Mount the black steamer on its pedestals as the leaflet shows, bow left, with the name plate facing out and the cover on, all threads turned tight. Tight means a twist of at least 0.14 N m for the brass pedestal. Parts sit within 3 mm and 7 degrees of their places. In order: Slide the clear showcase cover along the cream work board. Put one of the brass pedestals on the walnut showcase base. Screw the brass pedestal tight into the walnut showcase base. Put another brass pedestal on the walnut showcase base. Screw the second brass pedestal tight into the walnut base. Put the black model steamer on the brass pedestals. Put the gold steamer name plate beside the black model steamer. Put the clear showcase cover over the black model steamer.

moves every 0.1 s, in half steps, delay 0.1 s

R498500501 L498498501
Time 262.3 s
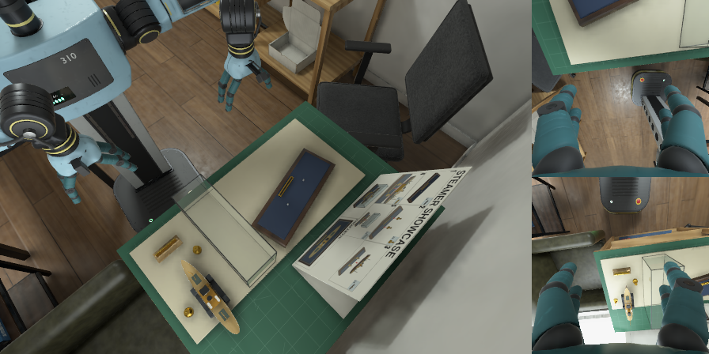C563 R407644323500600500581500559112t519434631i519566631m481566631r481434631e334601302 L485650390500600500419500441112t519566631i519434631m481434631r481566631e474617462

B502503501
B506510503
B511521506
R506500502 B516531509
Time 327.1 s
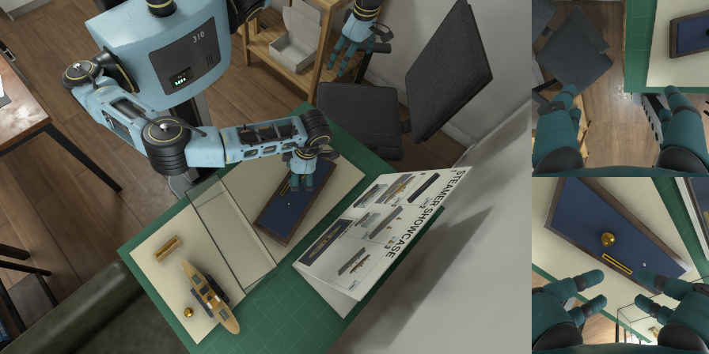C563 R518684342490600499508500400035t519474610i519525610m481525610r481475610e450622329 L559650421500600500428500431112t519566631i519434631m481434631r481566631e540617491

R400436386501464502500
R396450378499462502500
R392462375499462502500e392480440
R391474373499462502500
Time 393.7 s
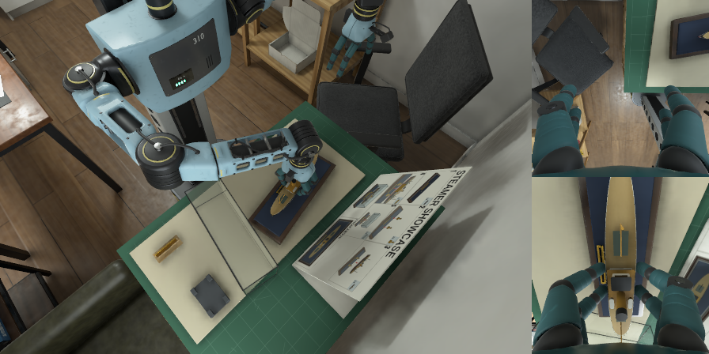C563 R520693342500600499581499441038t518473630i519528631m481528631r481473631e446629324 L559650421500600500428500431112t519566631i519434631m481434631r481566631e540617491

R496486499i500518500m500518500r500481500
R496474499t500492500r500490500
R494458498i500503500m500503500
R487432496498496499500e495462496
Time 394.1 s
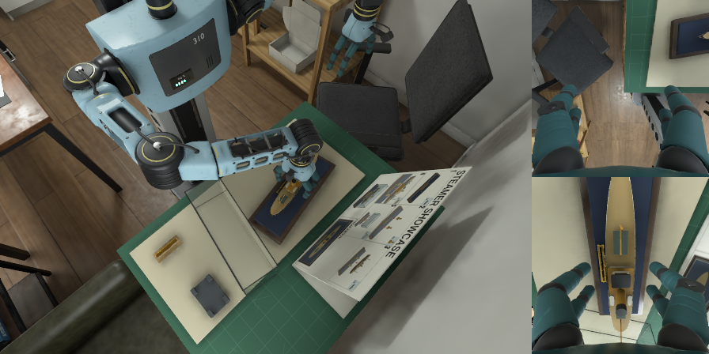C563 R520691342500600499581499441078t518452631i519547631m481547631r481453631e446628324 L559650421500600500428500431112t519566631i519434631m481434631r481566631e540617491

R475408493498490501500
R454388485497482503500
R430380476497472503500
R404388466494462505500
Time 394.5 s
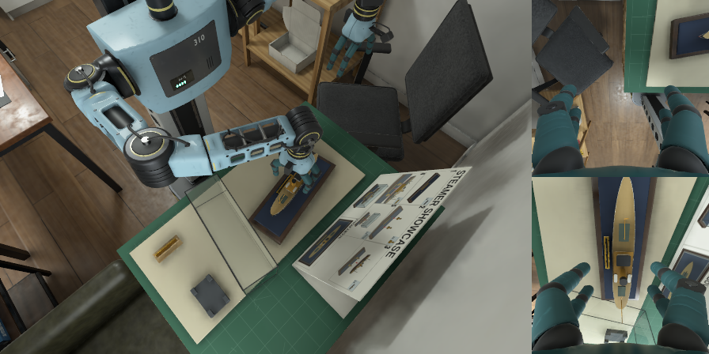C563 R517678341500600497583498445079t518452631i519548631m481548631r481452632e443621322 L559650421500600500428500431112t519566631i519434631m481434631r481566631e540618491

R383402458492454506500
R366420451490446505500e390460448
R353438447490442507500
R346458443488438507500
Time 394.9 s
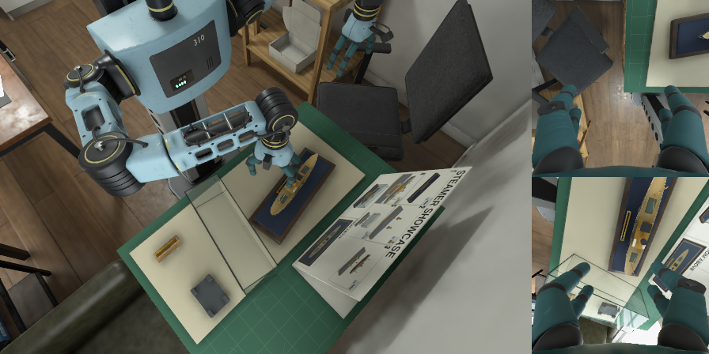C563 R501661334500600493594497466079t518452631i519548631m481548631r481452632e428614314 L559650421500600500428500431112t519566631i519434631m481434631r481566631e540618491

R340474440488436507500
R337492437488436505500
R337506437488436505500
R337522437489436503500e317542508
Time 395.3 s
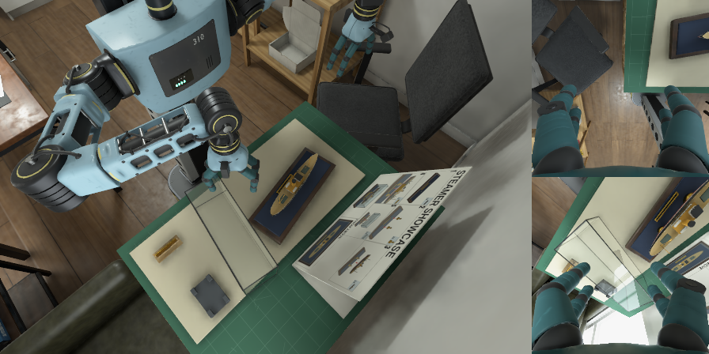C563 R476656324503599486600498501079t518452631i519548631m481548631r481452632e403614306 L559650421500600500428500431112t519566631i519434631m481434631r481566631e540618491

R341536438487438502500e308548530
R349552440487440501500e312554554
R358566445489444501500
R371580448490450499500
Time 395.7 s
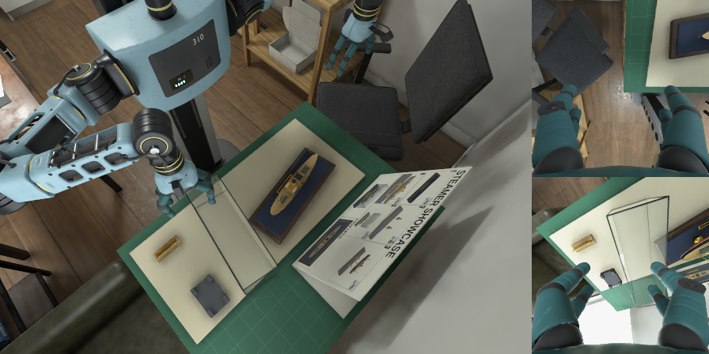C563 R451661313509598481593498536079t518452631i519548631m481548631r481452632e372621310 L559650421500600500428500431112t519566631i519434631m481434631r481566631e540618491

R386590455492456500500
R405600462492462498500
R421606469494470498500
R440610477496478499500
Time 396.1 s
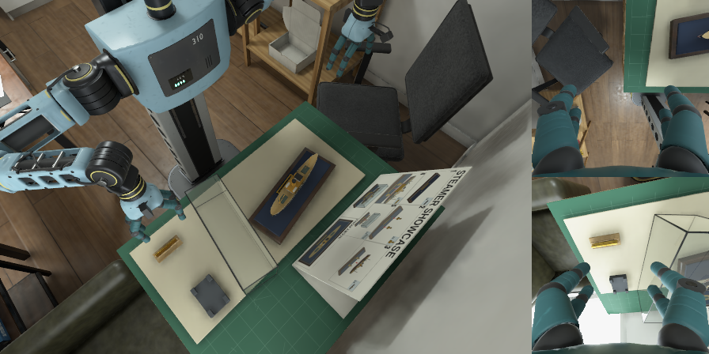C563 R432675305516597480580499559079t518452631i519548631m481548631r481452632e348630325 L559650421500600500428500431112t519566631i519434631m481434631r481566631e540617491

R456606485496484501500e471512544
R473588492e481506522
R485566496498494499500
R492538500
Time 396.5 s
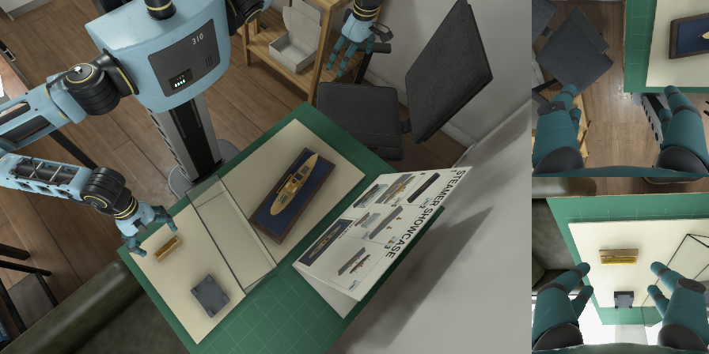C563 R424692302518596480573500568079t518452631i519548631m481548631r481452632e341631334 L559650421500600500428500431112t519566631i519434631m481434631r481566631e540617491

R496518501
hold
hold
hold
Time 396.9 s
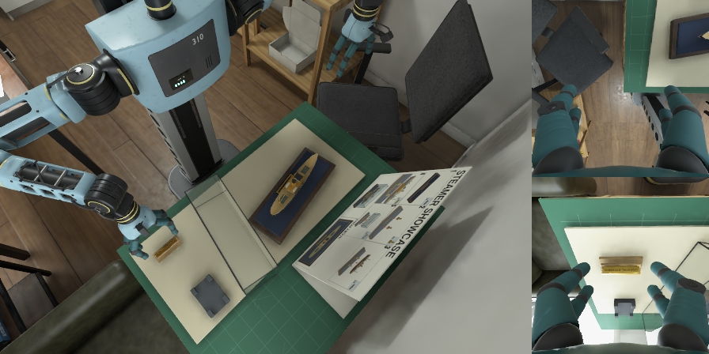C563 R423697302519596480573500569079t518452631i519548631m481548631r481452632e341631334 L559650421500600500428500431112t519566631i519434631m481434631r481566631e540617491

R499506502
R499514502
R499528502
R499540502
